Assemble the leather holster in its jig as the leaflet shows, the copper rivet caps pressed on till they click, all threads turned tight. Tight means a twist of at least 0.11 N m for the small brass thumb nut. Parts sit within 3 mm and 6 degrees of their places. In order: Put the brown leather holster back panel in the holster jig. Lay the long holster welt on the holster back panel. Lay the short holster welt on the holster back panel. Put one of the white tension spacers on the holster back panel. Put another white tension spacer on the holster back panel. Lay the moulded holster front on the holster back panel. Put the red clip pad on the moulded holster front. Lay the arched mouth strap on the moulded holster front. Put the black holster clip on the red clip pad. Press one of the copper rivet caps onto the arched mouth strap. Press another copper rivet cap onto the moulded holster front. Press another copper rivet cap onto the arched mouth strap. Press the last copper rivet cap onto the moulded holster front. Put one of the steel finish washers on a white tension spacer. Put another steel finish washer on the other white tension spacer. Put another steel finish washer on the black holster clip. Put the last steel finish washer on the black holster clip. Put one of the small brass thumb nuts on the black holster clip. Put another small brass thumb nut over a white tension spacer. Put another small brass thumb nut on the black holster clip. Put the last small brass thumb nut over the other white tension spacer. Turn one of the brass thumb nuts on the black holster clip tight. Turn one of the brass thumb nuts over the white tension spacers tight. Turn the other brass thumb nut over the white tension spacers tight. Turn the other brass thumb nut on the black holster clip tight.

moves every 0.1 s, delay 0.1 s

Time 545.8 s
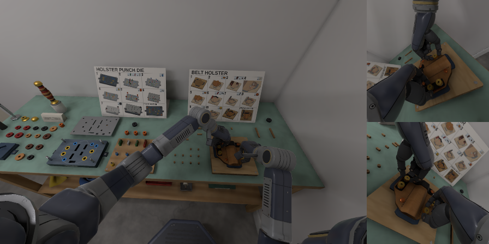C548 R568653330500600499494501600008t515531624i515564625m507544573r490540566l479539559e560639238 L543652344499600500401499484005t513467624i515436625m507457571r491460563l479461557e457619299 E503548

R501499499500476500500t500503499i500497499m499500500r500500499l500499500e536491504 L500499499500477499500t502483494i502516494r500500497
R500499499500520501500t501508498i501493498m500500499r500500499l500500499 L500499498500519500500i502513495m500500497r500500497
R498499499500547500500t500515495i502487495m500500497r500500497l501500497 L499499499500545500500t504483494m500500497r500500497l501499498
R498499500500554499500t501517494i503484494l501501497 L499499499500552500500i502513496m500500497l501499498
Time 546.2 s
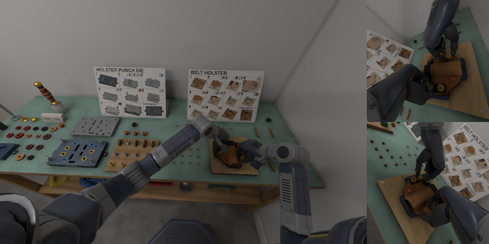C548 R568653330500600499466500594004t516533624i516561625m506544573r490540565l478539559e569638239 L542652345499600500409499458001t513465623i516440624m507457570r490460562l479460556e455622295 E503548

R500499499500551499500t501509498i501492498m500500499r500500499l501500500 L500499499500549500500t502491498i501508498m500500499r500500499l500500499
R501498498500545499500t501500500i500501500m500500502r500500502l500500502 L500499498500544500500t498501500i500502499m500500502r500500501l500501501
R501499498500541500500t501497500i499502500 L500499498500540499500t498503500i500500499r500500502
R501499498500521499500i500501500m500500502e525499507 L499499498500520499500t498503500
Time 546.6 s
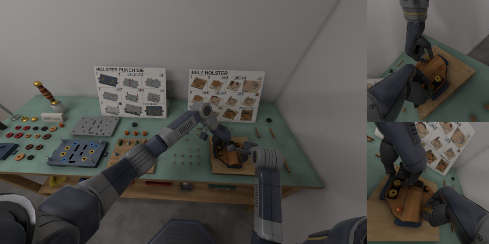C548 R568653329499600499541501591003t515535624i516562625m506544571r490540563l479539557e554640237 L543652344499600500404499530002t515464623i515437625m507457569r490459560l479460555e463610305 E503548

R500499498500488499500l500500501 L498499498500488500500
R498499498500467500500t500499500 L497499499500468501500t500501500
R497499499501457500500 L497499499500459500500
R499499499501451500500e528498501 L499499499500453499500
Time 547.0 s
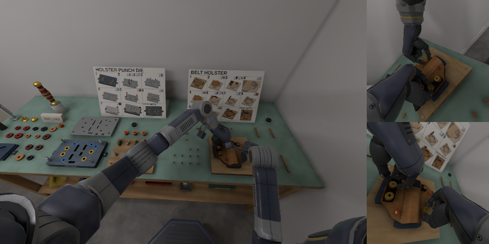C548 R568653329500600499536501593007t515532623i516564625m507544573r490540564l479539559e553640237 L543652344499600500403499524005t513467623i515437624m507456570r490459562l479460556e461611304 E503548

R501500499501449500500m500500501r500500502l500500501 L501499499500451500500t502499500i500499500m499500504r500500504l500501504
R501500499500448500500t500505499i500494498m499500500r500500501l501500500 L501499500500450500500t502492499i501506499m499500502r500500502l500500502
R500499499500464501500t501512497i501488496m500500497r500500497l501500497 L500499500501466500500t503486496i502513497m500500498r500499498l500499499
R500499499500505501500t501516495i502485495r500500497l501500497 L500499499501505500500t503484495i502514496r500500497l501499497
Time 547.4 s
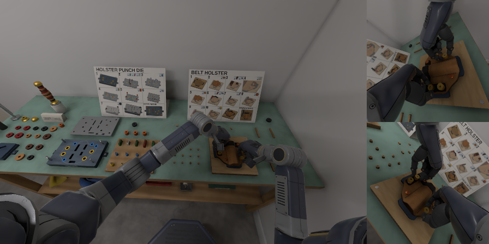C548 R568653330501600500461501592006t515532623i516562625m506544573r490540566l479539559e573637239 L543652345500600499412499453004t514466623i516437624m506457573r490460564l479461558e456622295 E503548

R498499500500539500500m500500497r500500497 L500500498500537500500t504483494i502512496m500500497r500500497
R498499500500552500500i502486495m500500497r500500497l500500498 L499500499499550500500i502512496m500500497r500500497l500499498
R500499499500553500500t501515495m500500497l500500498 L499500499499551500500t503484495m500500497l500500498
R501499498500548499500m500500497r500500497l500500498 L500500498500546500500t501486495i502514495m500500497r500500497l500500498
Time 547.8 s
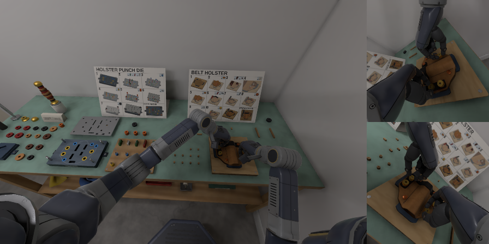C548 R568653330499600499499501600002t515534623i516559624m506544569r490540562l479539556e559639238 L543652345499600500401499488001t515463623i516439624m506456568r490459560l479460555e457617300 E503548

R502499497500542499500t503514495m500500497r500501497l500501498 L500500497500541500500i502515495m500500497l500499498
R502499497500536499500 L499499497499535500500t500488496i502514495m500500497r499499498l500499498
R502499498500521499500t502513496m500500497r500501498l500501498 L499499497499520500500t501489497i502513496m500499498l500499498
L498499497500506500500t501490497
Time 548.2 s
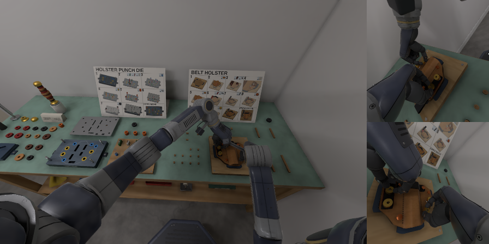C548 R568653329499600500560500580001t516536623i516561624m507544566r490541558l479540553e559639239 L543652344500600500413500549000t515463623i515438625m507456564r490459557l478459552e467604307 E503548

Li502512496m500499499r500499499
Ri502486495m500501499r499501499l500501499 Lt501491497i502510497
R501499497 L498500498t501494498i501508498r500499499
Rt500509497i502491497 Lt501496498i501506498
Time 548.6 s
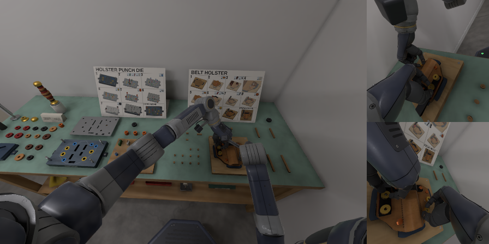C548 R568653330499600501564500577001t516536623i516560624m507544563r490541557l478541552e562639240 L543652344501600500416501554001t514463623i515438625m507455563r490458556l478458551e468602308 E503548

Rt500502499i500497499m500499500r501500500l500499500 L498500498500499500500t500499500i500502500
R501500497499494499500t500499500i500501500r501499501 L498500498500494501500t500501500i500499500r500501500
R500500497499479500500t500498500i500502500 L498500499500480501500t500502500i500498500
R500500497500465500500i500501500 L498500499501467500500i500498500e471527489
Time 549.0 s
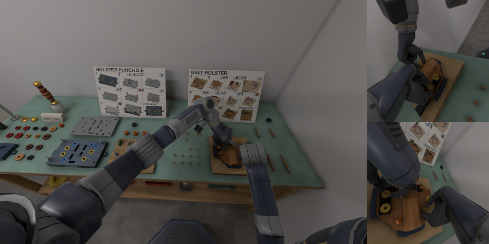C548 R568653330500600500562500579003t517534623i516562624m507544563r491541557l478541551e560639240 L543652344500600500414500551004t513465624i515437625m507455563r490458556l478458551e467603308 E503548

R500499498500456500500 L498500498501459500500
R500499499500450499500 L499499498500453500500
R501500500501448500500t499499500i499500500m500500511r499499509l501498508 L500499499500450500500t502501501i500501500m500501512r500501510l501503509
R501500499501448501500t499506499i500494499m500500509r499500507l501499507 L501499500500450500500t502494499i501508498m500501510r500501508l501503508
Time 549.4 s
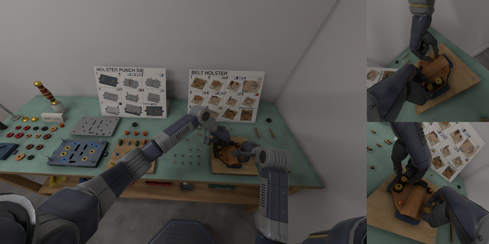C548 R568653330500600499504501600005t516533623i516563625m507544563r491541557l478541552e557640238 L543652344499600500400499493006t513466623i515435625m507455563r490458556l478458551e456616301 E503548

R501499499501458500500t500513496i502488496m500501504r499501502l501500503e557487508 L501499500500460499500t502486496i502514496m500500504r500500503l500501503
R501499499501496500500t501516495i503485495m500500497r500500497l501501497 L500499499500497499500t502483494i502516495m500500497r500500497l501500497
R500499500500533501500t499516495r500500497l501500498 L500500499500533500500t504482494i502513496r500500497l501499497
R499499500500548500500t499515495m500500497r500500497l500500498 L499500499500548500500t505482494m500500497r500500497l501499498
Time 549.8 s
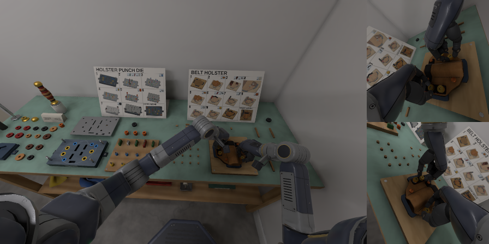C548 R567653330500600500458500591001t517535623i516560624m507544570r490541562l479540556e572637240 L542652345500600500414500450003t513466624i516440624m507456570r490459562l479461556e454622296 E503548

R501499500500551499500t500513495i501489496l500500498 L499499498500550500500t504486495i502512496l500500498
R502498499500548499500t501506498i500496498r500500499l500500499 L500500497500546500500t500495498i501506498m500500499r500500499l500500499
R502499498500543499500t502500500i500501500m500500502r500500501l500500501 L500500497499541500500t498502500i500501499m500500502r500500501l500501501
R502499497500538499500t502498500i500501500r500500502e531498509 L500499497499537500500t498504500i500500499
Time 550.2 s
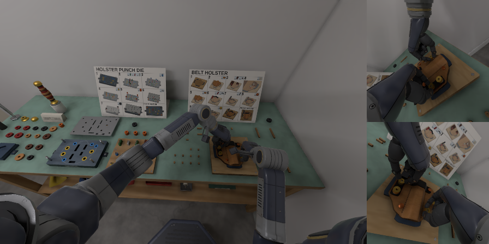C548 R568653329499600499530501595001t515536623i517560624m507544567r490541560l479540554e554640237 L543652345500600501402500519000t515463623i515438625m507456567r490459559l479460554e459611304 E503548

R502499497500512499500 L499499497500512500500
R501499498500480500500 L498499498500480501500
R498499498500462500500 L497500498500463501500
R498499499501453500500t499501500 L498499499501456500500
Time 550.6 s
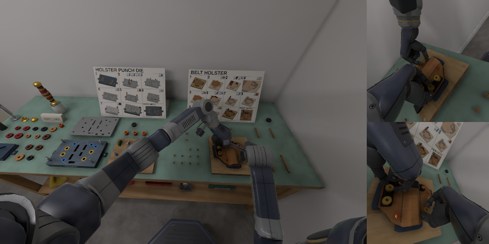C548 R568653329499600499545501589005t517533623i517562624m507544569r490540561l478540555e555640238 L543652344499600500406500534005t513467623i515438624m507456569r490459560l479461555e461608306 E503548

R499499500501448500500t498499501i499502501m499500505r500500505l500499504e538497502 L499499499500451499500t502504501i500496501m499500505r500500506l500500505e485531474
R501500499501447500500t499506499i500496499m499500504r500500503l501500503 L500499499500449499500t503497500i501502500m499500504r500500505l500500504
R502500499501449501500t500513496i501489496m500500499r500501499l501500500 L501499500500451500500t503490498i502510498m499500500r500500501l500499501
R501498499501479502500t501516495i502485495r500500497 L501499499500481500500t502483495i502516495m500500497r500500497l501499497
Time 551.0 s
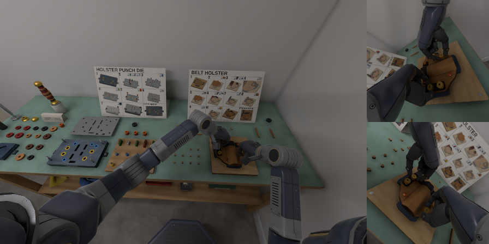C548 R568653330501600499473501596005t516533624i516563625m506543573r490540565l479539558e568638239 L543652344500600500407500463007t515468623i516435625m506456573r490460565l479461559e455621296 E503548

R500498500501521501500t500514495m500500497r500500497l501500498e476507495 L500500499500521500500
R498499500501545500500t499514495m500500497r500500497l500500498 L499500500500544500500t503482494i501512496m500500497r500500497l501499498
R499498500501553500500i501487496m500500497l500500498 L499499499500551500500m500500497r500500497l500500498
R500498500500552500500t501508498i501493498m500500499r500500499l500500499 L500499499500550500500t501492498i501507498m500500499r500500499l500500499
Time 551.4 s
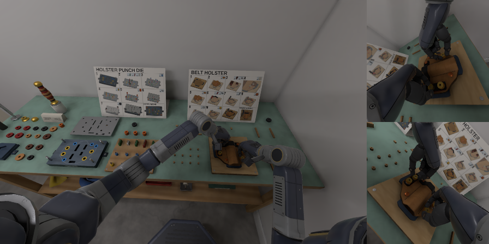C548 R568653330500600499486501599001t516536623i517560624m506544569r490541561l479539556e562639238 L543652345500600500403500476002t515465623i516439624m506456569r490460562l479460556e455619299 E503548

R501499499500546499500t502501500i500499500m500500502r500500501l500500501 L500500498500545500500t499501500i501502499m500500502r500500501l500500501
R501499498500541499500t502498500i500501500r500500502 L500499498500540500500t499503500i501500499r500500502
R501499498500519499500 L499499498500518500500l500500501
R501499498500485500500t501499500 L499499498500485500500
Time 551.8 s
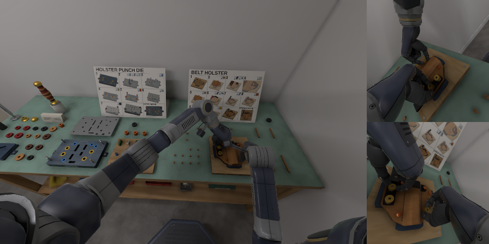C548 R568653330499600500554501584003t516535624i517562625m506544569r490541561l479539555e558639239 L543652345500600500410500544004t515465623i516437624m506456570r490460562l479460556e465605307 E503548

R499499497500464500500 L497499498500465500500
R498499498501454500500 L497499498500456499500i500501500
R499499499501448500500t498499501i499503501m500500505r500500504l500500504 L500499499500451499500t501501501i499495501m500500504r500500504l500501504e486532473
R501499500501446500500t498504499i499497499m500500504l500500503 L501499500500449500500t501499500i499500500l500501503
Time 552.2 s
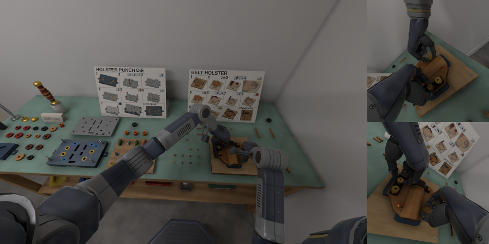C548 R568653329500600499515501599005t517533624i516563625m506544569r490541562l479539556e554640238 L543652344500600500400500503005t514467623i516436624m506456570r490460562l479460556e458615302 E503548

R502499500501447501500t499511497i501489497m499500500r499500500l501500500 L501499500500449500500t501492498i500507498m500500501r499500500l500500501
R501499499501478501500t501518494i503483494m500500497r500500497l501500497 L501499499501479500500t502485495i502515496m500500497r500500497l501500497
R500499500501523501500i502486495m500500497 L500499498500522500500t502484495i502513496r500500497l501499497
R499499500500548500500t499516494m500500497r500500497l501500498 L499499499500546500500t504483495m500500497r500500497
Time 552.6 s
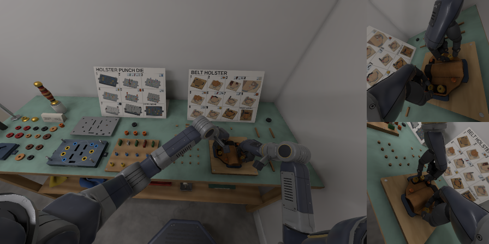C548 R568653330500600500454500589002t517535624i516560624m506544571r490540563l479539557e573636240 L542652345500600500416500446003t513467623i516440623m506456572r490460564l479461558e455623293 E503548

R499498500500553500500m500500497r500500497l500501498 L499499499500552500500i502511496m500500497r500500497l500499498
R500499499500551500500t500508498i501493498m500500499r500500499l500500499 L500499499500549500500t501493498i501507498m500500499r500500499l500500499
R501499498500545499500t502500500i501500500m500500502r500500502l500500501 L501499498500543500500t498502500i500502500m500500502r500500502l500501501
R501499498500540499500t502498500i501501500m500500502r500500502e533498509 L500500498500539500500t498503500i500502500m500500502r500500502
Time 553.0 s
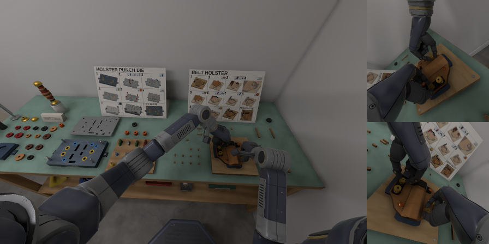C548 R568653329499600500527501596001t515536623i516560624m506544568r490540560l479540554e553640237 L543652345500600500401500516001t516463623i516438624m506456569r490460560l479460555e460613303 E503548

R501499498500518499500 L499499498500518500500
R501499498500486500500 L499499498500486500500
R499499498500465500500 L497500499500466500500
R498499498501455500500 L497499499500457499500t500499500
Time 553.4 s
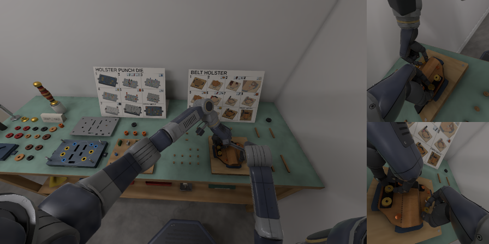C548 R568653329499600499548501588005t517533624i517563624m506544570r490540562l479540556e555639238 L543652344499600500407499537004t514467623i516438624m506456570r490460562l479461556e463608306 E503548

R499499499501449500500t497498501i498503501m500500504r500500504l500499504 L499499499500451500500t502502501i500497501m500500504r500500504l500500503
R501499500501446500500t498505499i499496499m500500503r500500503l500499503e562492504 L500499499500449500500t502495499i500504499m500500503r500500503
R501499500501447501500t500513496i501489497m500500499r500501499l500500499 L501499500500450500500t502488497i501511497m500500499r500499499l500499499
R501499499t501518494i502484495m500500497r500500497l501500497 L501499499500473500500t502484495i502516495r500500497l501499497
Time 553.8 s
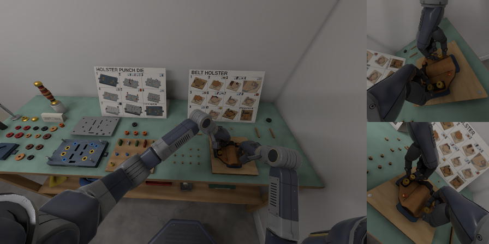C548 R568653330501600499476501597006t516533624i515564625m506544573r490540565l479539559e567638239 L543652344500600500406500467005t514467624i516436625m507457573r490460565l479461559e456620297 E503548

R500498500501513501500m500500497l501501497 L500499499501514500500t503484495i502513496m500500497
R498499500501543500500i502486495m500500497r500500497l501501498 L499499499500541500500t504482494i502512496m500500497r500500497l501499498
R499499500501553500500m500500497l500501498 L499499499500550499500t504482494m500500497l500500498
R500498499500552500500i502487496m500500497r500500497l500500498 L500500499500550499500t502485495m500500497r500500497l500500498
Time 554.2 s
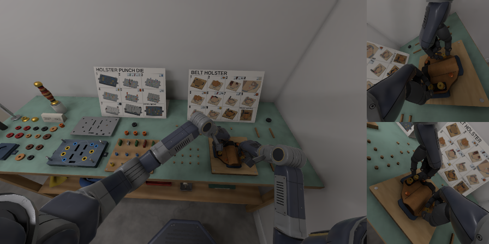C548 R568654330500600499482500598001t516536623i516560624m507544569r491540561l479540555e563639238 L543652345499600500404499473001t514465623i516440624m507456569r491460562l479460555e455620298 E503548

R501498499500547499500i502488496m500500497r499500497l500500498 L500500499499546500500t501488496i502513496m500500497r499500497l500500498
R501499498500542499500t502513496i502488496m500500497l500501498 L500499498500541501500t501490496i502512496m500500497l500499498
R502499498500533499500t502511497i502489497m500500497r500501498 L499499497500532500500t501491497i502511497m500500497r500499498l500499498
R502498498500517499500t501509497i501490497m500501498l500501499 L499499498499516500500t500492498i501510497m500499498
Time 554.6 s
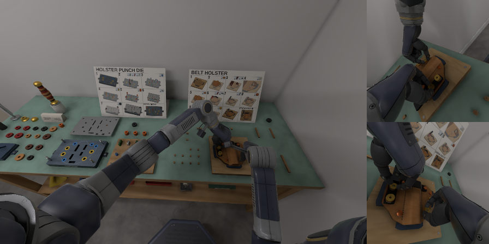C548 R568653329499600500552501586001t515537623i516561625m507544565r490540558l479540552e556639238 L543652345500600500409500541001t515463623i515438625m507456566r490460558l479459553e465606307 E503548

R501498498500505500500t500509497i501492497r500501499l500501499 L498499498500504500500m500499498r500499499l500499499
Rt499507498i500494498r499501499 Lt500492497i501509497r499499499
Rt499505499i500496499r499501499 Lt500493498i501508498
Lt501495498i501506498r500499499
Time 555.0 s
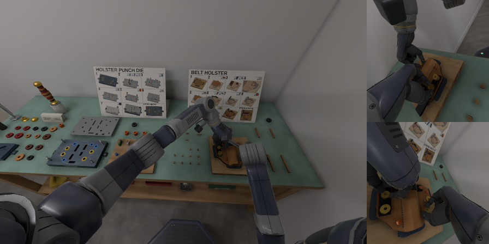C548 R568653330500600500564500577002t516535624i516561625m507545563r490542557l478542551e562639240 L543652344500600500416500554002t515464624i515438625m507455563r490459557l478458551e468602308 E503548

Rt500503499i500497499 Lt501497499i501504499
R501500497500499500500t500501500i500499500 L498499498500499500500t500499500i500501500r500501500
R500500497500490500500t500499500i500501500 L498500498500490500500t500501500i500499500r500501501
R500500498500474500500t500497500i500502500 L498500499500475501500t500502500i500498500
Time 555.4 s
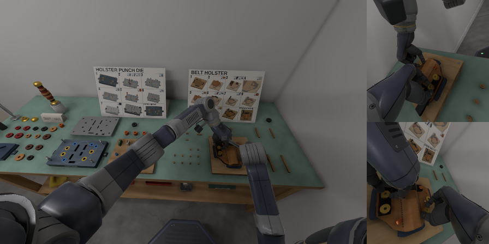C548 R568653330500600500564500577003t516535624i516562625m507545563r490542556l478542551e561639240 L543652344500600500415500553003t514465624i515437625m507455563r490458556l478458551e468603308 E503548

R500500498500462500500 L498500499500464500500
R500499498500455500500 L499499499500457500500
R500499500501450500500t499500500i500501500m500499503r500499503l500499502 L500499499500452500500t501501501m500501503r500500502l500501502
R500500500501448500500t499503499i500498499m499499511r501498510l501497508 L501499499500450500500t501500500i500501500m499501512r500501509l501503508
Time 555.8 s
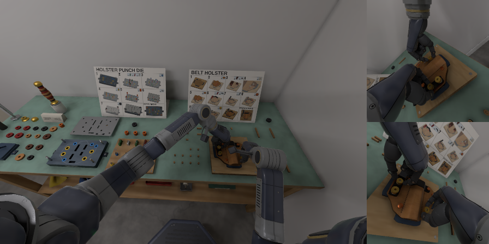C548 R568653329500600499517501599008t516532624i515565625m507545563r490542556l478542551e554640238 L543652345499600500400499506006t514467624i515435625m507455563r490459557l478458551e458615302 E503548

R501500499501448501500t500509498i501492498m500499509r500499507l501498506e565488508 L501499499500451500500t501495499i501506499m499501510r500501508
R501499499501468501500t501515495i502486496m500500502r500500501l501500502 L500499499501470500500t502488496i502513496m500500503r500500502l501501502
R501498499501510501500t500518494i502485495m500500497l501501498 L500499499501509500500t502482494i502517494m500500497r500500497l500500497
R499499500500541500500r500500497 L500499499500539500500t503482494i502513495l501500497
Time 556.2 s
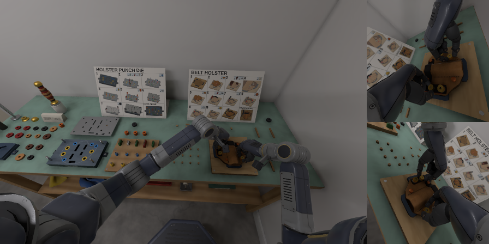C548 R568653330500600500452500587002t518534624i516561624m507543572r490541563l479540557e574636240 L542652345500600500417500445003t514467624i516439624m506457572r490460564l479461558e455623294 E503548

R499499500500551500500t499515495m500500497r500500497l500500498 L499499499500549500500m500500497r500500497l501499498
R501498499500552500500t500511496i501490497r500500498 L500499498500549500500t503489496i502510497
R502498499500547499500t501504499i501497499m500500501r500500501l500500501 L500499498499545500500t500498499i501505499m500500501r500500501l499500500
R502499498500542499500t501499500i500501500 L500499497499541500500t499503501i500501500l500501501
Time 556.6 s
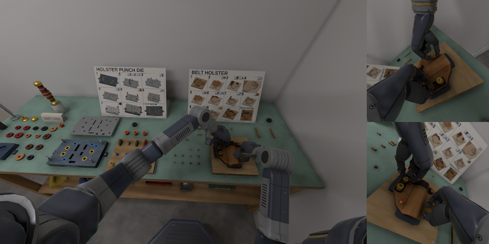C548 R568653329499600499519501598001t515536623i516560624m507543567r490541560l479540554e553640237 L543652345500600501400499507000t515462623i516438624m506457568r490460560l479460554e459614302 E503548

R502499497500532499500t501498500i500502500e532498509 L500499497499531500500t498504500i500500499l500501501
R501499498500502499500 L499499497499502500500t499503500
R500499498500474500500 L498499498500474500500
R498499498500459500500 L496500498500461500500
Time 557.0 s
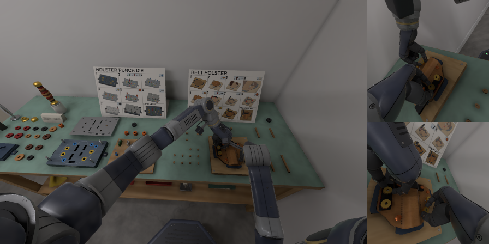C548 R568653329500600499553501585005t517533624i516563624m507543569r490541562l479540556e557639238 L543652344500600500410500543004t513467623i516438624m506457570r490460562l479461555e464606307 E503548

R498499499501451500500 L498499498500454500500i500501500
R500500499501447500500t498500500i499501500m500500505r500500504l500499504e546496503 L500499499500450500500t502502501i500497501m500500504r500500504l500500504e488529474
R501500499501447501500t499507498i501495499m500500503r500500503l500499502 L501499500500449500500t502495499i500504499m500500503r500500503l500500503
R501499499501455501500t500513496i502488497m500501499r500500499l500500499 L501499500500457500500t502487496i501511497m500499499r500499499l500499500
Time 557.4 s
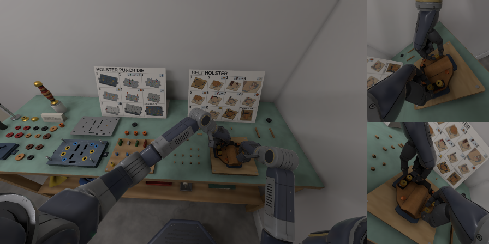C548 R568653330501600499486501599005t517533624i516564624m507543570r490540563l479540557e563639238 L543652344500600500403500476006t514467623i516436624m506457571r490460563l479461556e456619298 E503548

R500498500501493501500t500516494i502485495m500500497l501501497 L500499499501494500500t502484495i502515496m500500497r500500497l501499497
R499499500500533501500t500515495m500500497r500500497 L500500499500532500500t503484495i502511497m500500497r500500497
R498499500500551500500m500500497r500500497l501501498 L499500499500549500500t504483495m500500497r500500497l501499498
R499498500501554500500t500513496i501489497 L499500499500552500500t503486496l500500498
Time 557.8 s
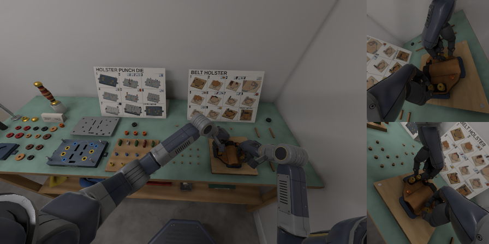C548 R568653330500600499474501596001t516536623i516561624m507543570r490540562l479540556e567638239 L543652345500600500406500465002t514465623i516440624m507457570r490460562l479460556e455621296 E503548

R501498499501549499500t501505498i501496499m500499500r500500499 L500500498500547500500t500496499i501505499m500501500r499500500l500500499
R501499498500543499500t501499500i500501500m500500502r500500502l500499501 L500500498499541500500t498503500i500501499m500500502r500500502l500500501
R501499498500536499500m500500502r500500502e539498510 L500500498499535500500t498503500i500501499m500500502
R501499498500509500500t501499500 L499500498500509500500l500500501
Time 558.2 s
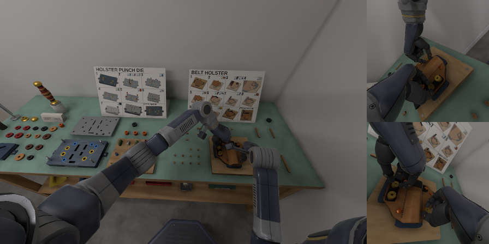C548 R568653329499600500546501589002t515535623i516562625m507543569r490540560l479540555e554640237 L543652345500600500406500535002t515464623i516437625m507457569r490460561l479460555e464608306 E503548

R501499498500478500500 L498499498500478500500
R498499498500462500500 L497499498500463500500
R498499499501454500500 L497498498500456500500
R500499499501449500500t498499500i500501500m499500505r500500504l500499504 L499499499500452500500t502503501i500496501m500500505r500500504l500501504
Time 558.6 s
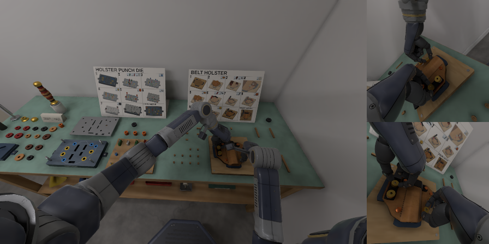C548 R568653329500600499530501596005t517533623i516563624m507544570r490540562l479540555e554640237 L543652344500600500402500518004t513467623i516437624m507457570r491460562l479460556e460612304 E503548

R501500499501448500500t499506499i501495499m499500503r500500503l500500503e566489503 L501499500500451500500t502496500i500502500m500500504r500500503l500501503
R500500499500449501500t500513496i502488496m500500499r500501499l500501499 L501499500500452500500t502489497i501510498m500500499r499499500l501500500
R500499499500480501500t501516495i502485495r500500497l501501497 L501499499501480500500t502483494i502516495r500500497l501499497
R500498500501522501500t500514495m500500497r500500497 L501500499501521500500i502512496m500500497r500500497
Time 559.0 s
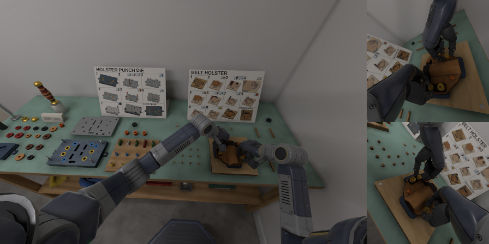C548 R568653329501600499454501589002t517535623i516561624m506543572r490541564l479540558e577635239 L542652345500600499415499447003t514466624i516439624m507457573r490459564l479461558e455622295 E503548

R498499500501546501500m500500497r500500497l500501498 L499499499500545500500t504482494i502511496m500500497r500500497l500500498
R499499500501553500500t500514495m500500497l500500498 L499499499499551500500m500500497r500500497l500500498
R501498500500552499500t501508497i501493498m500500499r500500499l500500499 L500500499499549500500t501492498i501508498m500500499r500500499l500500499
R501498499500546499500t502501500i500499500m500500502r500500501l500500501 L500499498500544500500t499501500i500503499m500500502r500500501l500500501
